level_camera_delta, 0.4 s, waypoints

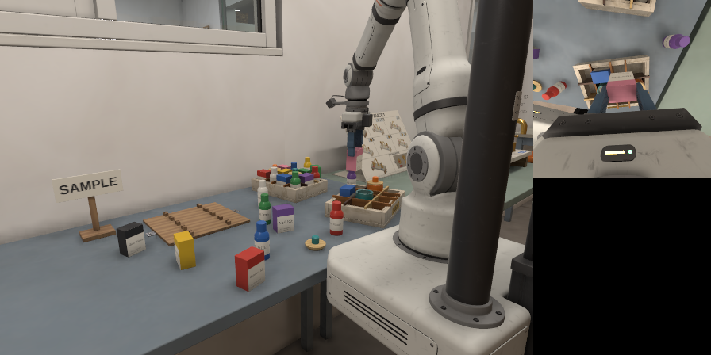R 266 194 1029, -1 100 0, 58 0 81, 47. Base. Camera 368, -1 25 97, 100 3 0

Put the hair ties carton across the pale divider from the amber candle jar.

R610512474499497499490 B500500500
